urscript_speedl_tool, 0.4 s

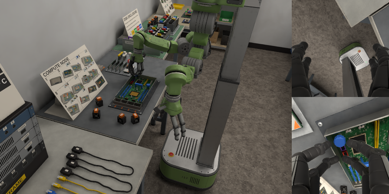R -45 801 1407, -11 98 -16, 81 0 -59, 30, tips 17 -25 146, 18 20 146, -18 10 143, -18 -10 143. L 129 684 752, 0 100 0, -58 0 81, 126, tips 18 74 147, 18 -74 147, -18 -74 147, -18 74 147. Base. Camera 863, 2 58 82, 100 -4 0

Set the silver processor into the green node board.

speedl(in_tool([0.019, -0.072, -0.091, 0.03, 0.13, 0.84]), a=5) # right
rq_move(149) # right
set_thumb([0.003, -0.018, 0.002]) # right
set_index([0.000, 0.035, 0.003]) # right
set_middle([0.000, 0.056, 0.008]) # right
set_ring([0.000, -0.057, 0.010]) # right
speedl(in_tool([0.000, 0.000, 0.000, 0.00, 0.00, 0.00]), a=5) # left
rq_move(0) # left
set_thumb([0.000, 0.000, 0.000]) # left
set_index([0.000, 0.000, 0.000]) # left
set_middle([0.000, 0.000, 0.000]) # left
set_ring([0.000, 0.000, 0.000]) # left
set_base([0.000, 0.000, 0.000])
